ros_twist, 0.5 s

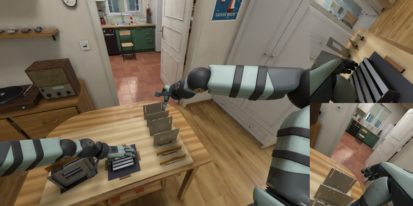R 567 -214 276, 23 21 -95, 94 -28 17, 81, tips 13 -10 103, 18 89 104, 3 90 105, -11 90 102. L 460 33 45, 5 -8 -100, -3 100 -8, 81, tips 13 22 96, 18 -101 97, 3 -102 98, -10 -102 95. Base. Camera 136 -28 644, 73 -24 -63, -32 -95 0

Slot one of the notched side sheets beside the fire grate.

right_twist: {linear: {x: 0.019, y: 0.001, z: -0.084}, angular: {x: -0.88, y: 0.36, z: 0.27}}
right_gripper: {position: 0.081}
right_thumb: {thumb_x: 0.000, thumb_y: 0.000, thumb_z: 0.000}
right_index: {index_x: 0.000, index_y: 0.000, index_z: 0.000}
right_middle: {middle_x: 0.000, middle_y: 0.000, middle_z: 0.000}
right_ring: {ring_x: 0.000, ring_y: 0.000, ring_z: 0.000}
left_twist: {linear: {x: 0.000, y: 0.001, z: 0.000}, angular: {x: 0.00, y: 0.00, z: 0.00}}
left_gripper: {position: 0.081}
left_thumb: {thumb_x: 0.000, thumb_y: 0.000, thumb_z: 0.000}
left_index: {index_x: 0.000, index_y: 0.000, index_z: 0.000}
left_middle: {middle_x: 0.000, middle_y: 0.000, middle_z: 0.000}
left_ring: {ring_x: 0.000, ring_y: 0.000, ring_z: 0.000}
cmd_vel: {linear: {x: 0.000, y: 0.000}, angular: {z: 0.000}}
